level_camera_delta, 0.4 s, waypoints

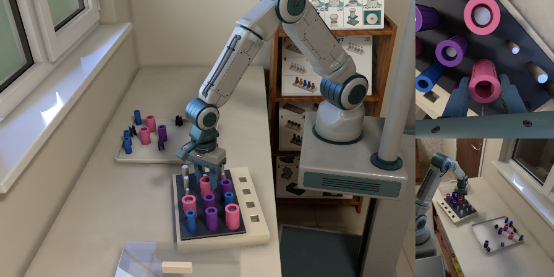R -37 733 934, 0 100 0, -82 0 57, 37. Base. Camera 841, -2 53 85, 100 5 0

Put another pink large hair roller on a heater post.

R500518501500500500494 B500500500
